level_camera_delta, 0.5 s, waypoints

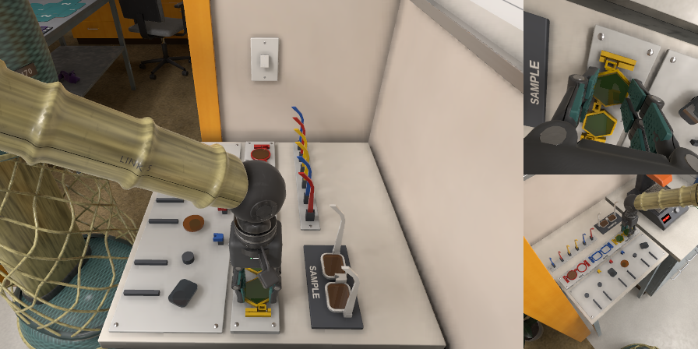R -10 561 364, 0 100 0, -100 0 2, 44. Base. Camera 592, 0 64 77, 100 0 0

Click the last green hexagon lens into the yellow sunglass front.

R500500501500500500510 B500500500
